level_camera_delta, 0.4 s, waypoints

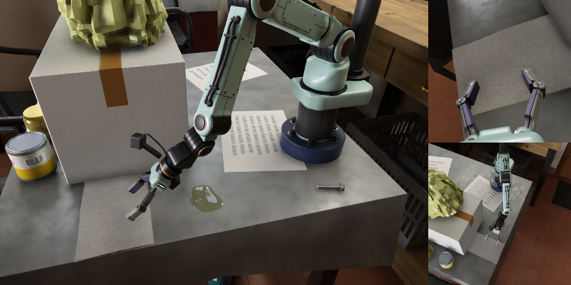R -172 500 473, -71 69 -12, -15 1 99, 66. Camera 540, 0 59 81, 100 0 0

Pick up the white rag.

R490517503501499500500
